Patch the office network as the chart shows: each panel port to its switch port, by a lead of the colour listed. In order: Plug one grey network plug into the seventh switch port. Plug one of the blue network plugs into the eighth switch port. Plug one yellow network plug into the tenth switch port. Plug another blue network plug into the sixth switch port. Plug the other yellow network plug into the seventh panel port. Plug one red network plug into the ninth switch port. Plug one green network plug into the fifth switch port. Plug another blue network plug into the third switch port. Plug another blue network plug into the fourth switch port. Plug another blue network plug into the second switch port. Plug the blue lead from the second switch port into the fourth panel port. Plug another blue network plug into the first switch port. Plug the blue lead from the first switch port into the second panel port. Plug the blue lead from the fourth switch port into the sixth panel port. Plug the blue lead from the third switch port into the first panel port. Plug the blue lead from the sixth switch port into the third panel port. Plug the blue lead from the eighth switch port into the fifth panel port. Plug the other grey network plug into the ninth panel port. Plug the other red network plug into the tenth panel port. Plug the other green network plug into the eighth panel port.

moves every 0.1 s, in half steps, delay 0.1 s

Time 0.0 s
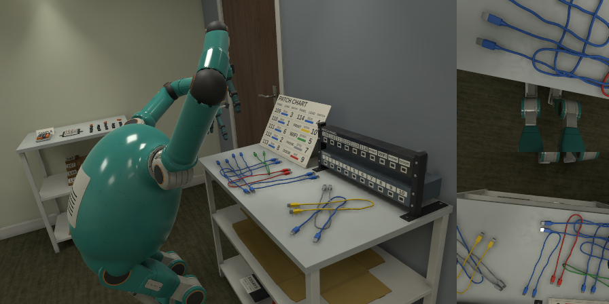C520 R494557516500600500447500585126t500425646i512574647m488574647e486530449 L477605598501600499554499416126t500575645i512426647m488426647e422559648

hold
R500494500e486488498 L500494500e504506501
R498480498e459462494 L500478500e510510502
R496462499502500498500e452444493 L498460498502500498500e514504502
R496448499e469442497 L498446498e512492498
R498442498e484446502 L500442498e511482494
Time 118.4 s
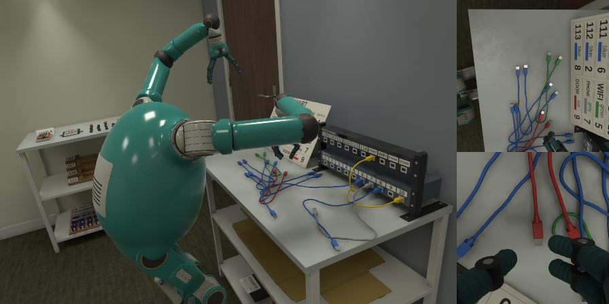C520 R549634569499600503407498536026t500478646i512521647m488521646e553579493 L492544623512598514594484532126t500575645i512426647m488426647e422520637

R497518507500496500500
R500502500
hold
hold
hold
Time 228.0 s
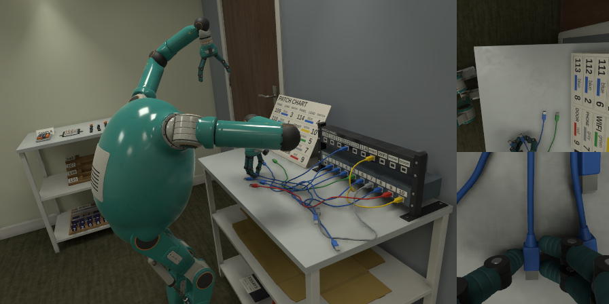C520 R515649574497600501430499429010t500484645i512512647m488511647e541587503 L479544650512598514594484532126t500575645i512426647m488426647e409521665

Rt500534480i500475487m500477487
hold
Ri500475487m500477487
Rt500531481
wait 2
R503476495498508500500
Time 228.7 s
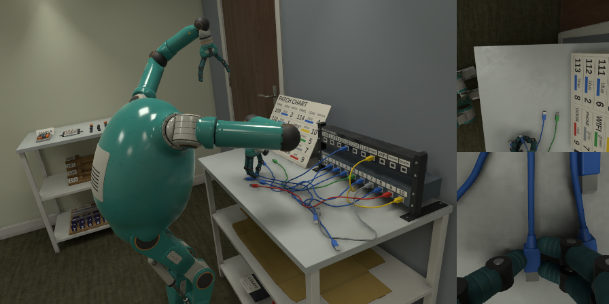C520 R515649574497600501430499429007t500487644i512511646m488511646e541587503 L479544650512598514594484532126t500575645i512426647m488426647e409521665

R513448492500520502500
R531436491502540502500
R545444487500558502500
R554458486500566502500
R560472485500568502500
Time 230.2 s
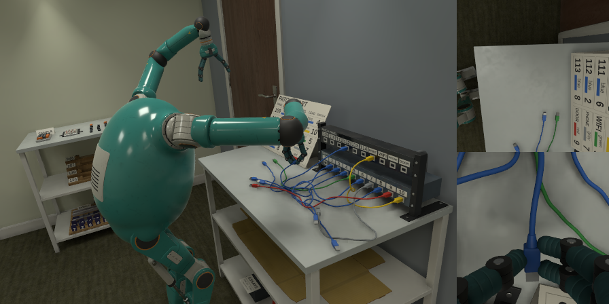C520 R561633559502600508433495574007t500487644i512512646m488511646e540575483 L479544650512598514594484532126t500575645i512426647m488426647e409520665

R578518496502544498500
R573526513502524498500
R562526521502510498500
R547518519
R526510510e506500523
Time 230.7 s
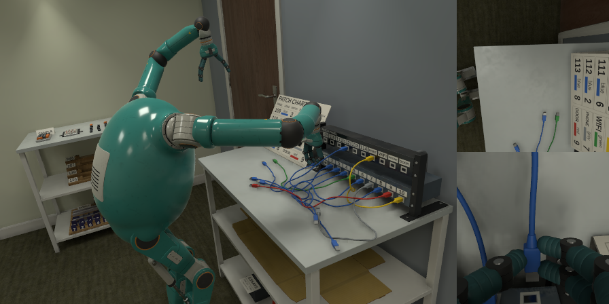C520 R581639561506599509458495591007t500487644i512512646m488511646e541579491 L479544650512598514594484532126t500575645i512426647m488426647e409520665

hold
hold
hold
hold
R513502504
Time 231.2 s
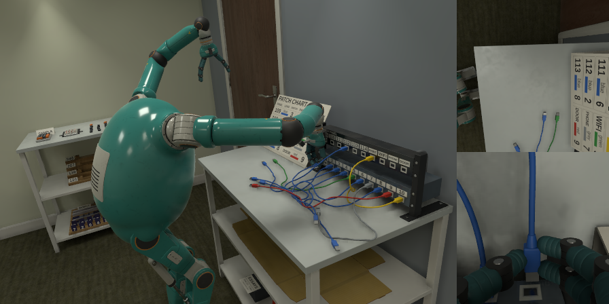C520 R582639561506599509458495590007t500487644i512512646m488511646e541578491 L479544650512598514594484532126t500575645i512426647m488426647e409521665

R523502507498500500500
R521500507
R515498508
R517498507
R520500509
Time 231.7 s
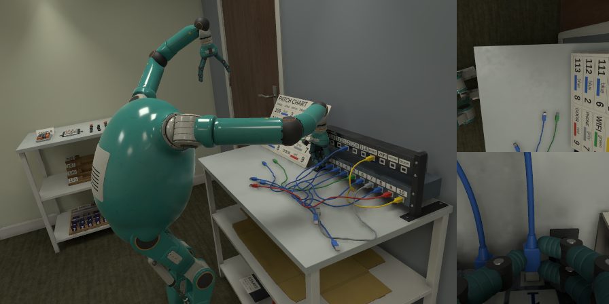C520 R586640563506600508457496590007t500487644i512512646m488511646e542579496 L479544650512598514594484532126t500575645i512426647m488426647e409521665

R522500509
R517500507t500524488i500480491m500481491
R511500504t500508497i500493498m500493498
R502500500502502500500t500499500i500501500m500501500
R498500500
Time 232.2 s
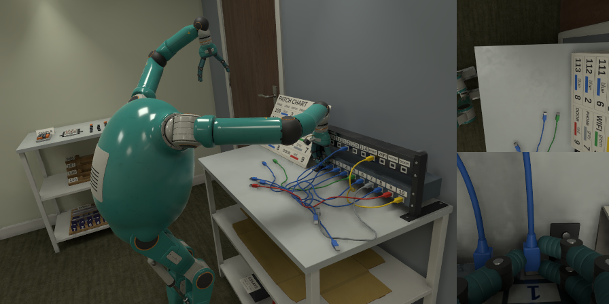C520 R588639563506600508458495590010t500485645i512513647m488512646e542579497 L478544650512598514594484531126t500575645i512426647m488426647e409521665

R498500498
R493500497
R491500497
hold
hold
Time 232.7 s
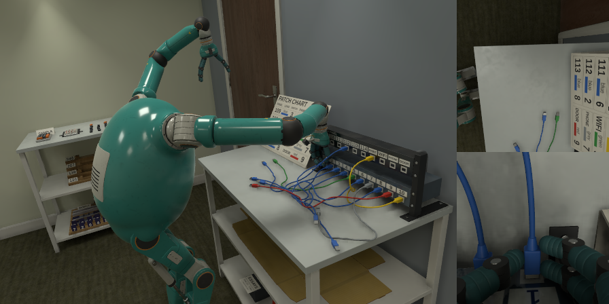C520 R586639563506600508458495591012t500484645i512513646m488513646e542579496 L479544650512598514594484532126t500575645i512426647m488426647e409521665

Rt500499500i500496500m500501500
hold
Ri500496500
Rt500505499i500497499m500496499
Rt500514494i500491495m500489496
Rt500515494i500490495m500488496
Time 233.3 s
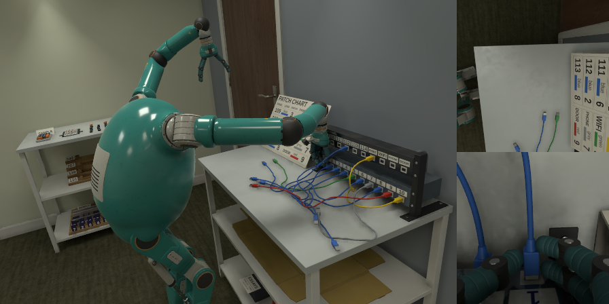C520 R586639563506600508458495591010t500485645i512510647m488513646e542579496 L479544650512598514594484532126t500575645i512426647m488426647e409521665

R502500500t500517493i500487494m500487495
R511500504t500520490i500485493m500484493
R522500509t500521489i500483492m500483492
R524500509t500524487i500481491m500480491
Rt500527484i500478489m500478489
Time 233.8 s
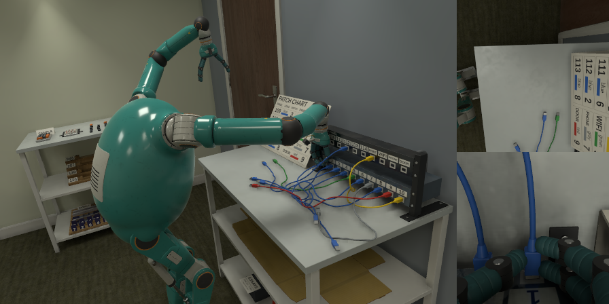C520 R587640563505600508458495591007t500487644i512510646m488511646e542580498 L478544650512598514594484531126t500575645i512426647m488426647e409521665

R506500501t500529482i500476487m500476487
R496500499
R495500497
R496500499t500527484i500478489m500477489
Rt500524487i500481491m500480491
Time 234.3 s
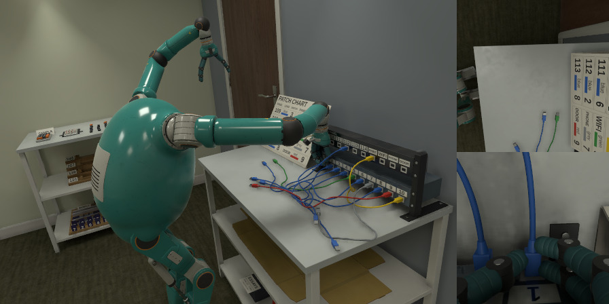C520 R587640563506599508458495591006t500488644i512509645m488511646e542579496 L479544650512598514594484532126t500575645i512426647m488426647e409521665

Rt500525486i500480490m500479490
Rt500526485m500478489
Rt500519490i500486493m500485493
Rt500504498i500499499m500497498
Rt500494501i500508501m500506500
Rt500492502i500510501m500507501
Rt500492502i500510501m500507501
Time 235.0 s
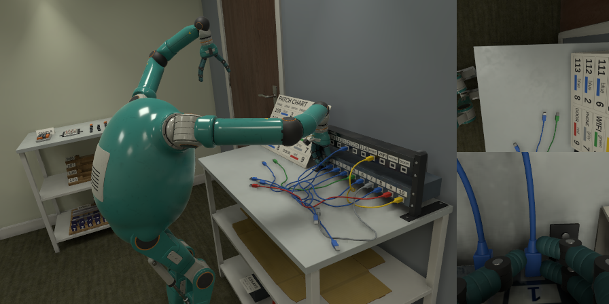C520 R587640563506600508458495591013t500484644i512513646m488515646e542579496 L479544650512598514594484532126t500575645i512426647m488426647e409521665

Rt500496501i500504501m500504501
Rt500499500i500501500m500501500
Rt500501500i500499500
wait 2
R489474494500494500500t500498500i500502500m500502500
R474448488500486500500i500502500
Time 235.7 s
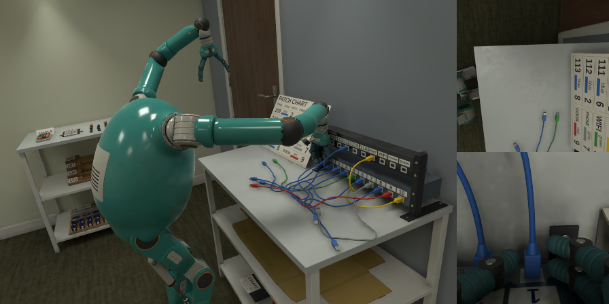C520 R587639563505600508458495590022t500480646i512519647m488519647e542579495 L479544650512598514594484532126t500575645i512426647m488426647e409521665

R455434483500472500500
R440432481498458500500
R437416487496446501500e496454472
R437406495496440503500
R423408501496436503500
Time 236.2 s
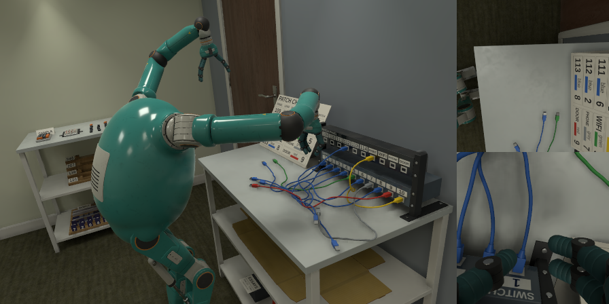C520 R573619559503600508428496570026t500478646i512521647m488521647e541568487 L479544650512598514594484532126t500575645i512426647m488426647e409521665

R408424504498432502500
R389452505498430500500
R377480504496432501500
R371498505496432501500e501496504
R372510507496432503500e502498516
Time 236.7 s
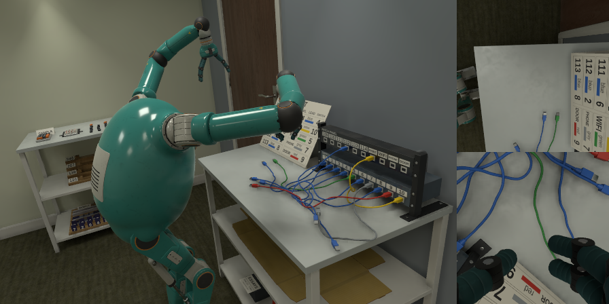C520 R544605561499600506401498514026t500478646i512521647m488521647e540564485 L479544650512598514594484532126t500575645i512426647m488426647e409521665

R384536507496430503500
R400564507498428500500
R424590503498432500500
R448600504498438500500
R462604502500442500500
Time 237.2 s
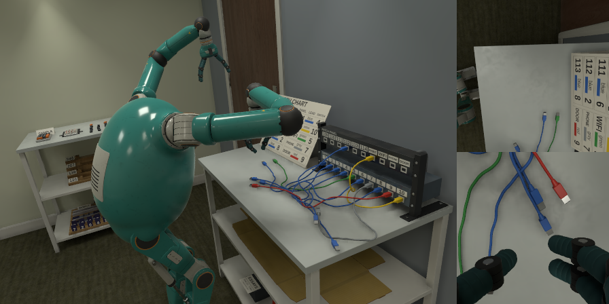C520 R519617562497600502410498457026t500478646i512521647m488521647e541570490 L479544650512598514594484532126t500575645i512426647m488426647e409520665

R468594503500450500500
R482558501500470500500
hold
hold
hold
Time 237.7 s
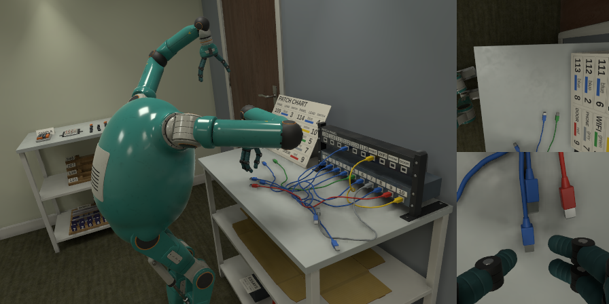C520 R513636563497600500430498428026t500478646i512521647m488521647e541581493 L479544650512598514594484532126t500575645i512426647m488426647e409520665

R505522503502498500500
R509546507504496497500
R507550505504494497500
R505542503
R502536502
